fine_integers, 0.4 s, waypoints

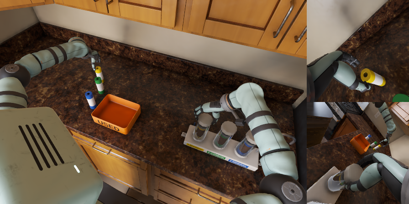R 543 -211 174, 1 0 -100, -11 99 0, 49, tips 15 8 105, 18 70 105, 4 70 105. L 656 445 130, 0 0 -100, -94 -33 0, 58, tips 13 -4 105, 18 -75 106, 4 -75 105. Base. Camera 78 -210 777, 57 29 -77, 46 -89 1
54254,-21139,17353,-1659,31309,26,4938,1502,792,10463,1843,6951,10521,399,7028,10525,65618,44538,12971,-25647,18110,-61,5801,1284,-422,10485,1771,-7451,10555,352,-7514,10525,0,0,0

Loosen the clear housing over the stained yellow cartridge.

54384,-21126,17321,-1752,31383,-8,3521,1184,2022,10365,1748,6052,10477,399,6491,10496,65590,44480,12598,-25651,18115,-57,5845,1296,-398,10493,1768,-7469,10554,351,-7463,10526,3,1,4
